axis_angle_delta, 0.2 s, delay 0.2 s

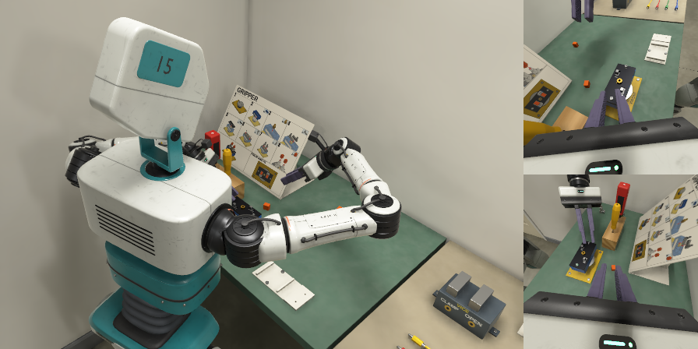R 522 -106 190, 7 70 -71, 100 -9 0, 21. L 442 57 99, 17 -70 -70, -97 -24 0, 21. Base. Camera -569 -616 1068, 71 39 -59, 51 -86 4

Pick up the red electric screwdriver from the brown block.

right position: 0.1 0.9 0.2; rotation: 0.00 0.00 -1.00 0.2; gripper: 6.0
left position: -0.1 0.3 0.9; rotation: 0.42 -0.86 0.28 0.1; gripper: 1.4
base: 0.0 0.0 0.0
